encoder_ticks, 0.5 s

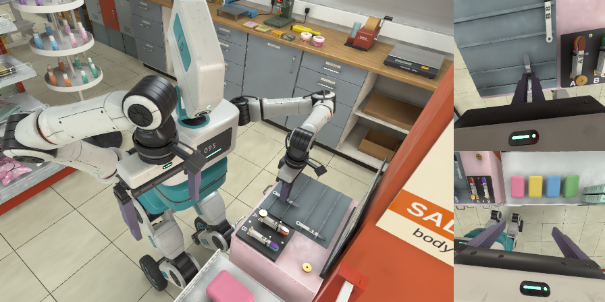R joints -9 143 46 82 -36 115 -148, 337 -284 307, 0 0 -100, 0 -100 0, 128. L joints 107 44 -88 118 -73 97 -95, 368 157 23, 0 0 -100, 16 -99 0, 10. Torso joints 215. Base. Camera 645 -452 785, -51 54 -67, 69 72 6
1943,3677,2567,2980,1643,3353,365,128,3260,2543,1052,3394,1220,3147,968,10,215,0,0,2048

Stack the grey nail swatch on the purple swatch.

1943,3677,2567,2980,1643,3353,365,128,3306,2388,1076,3256,1268,3174,999,0,215,0,0,2048
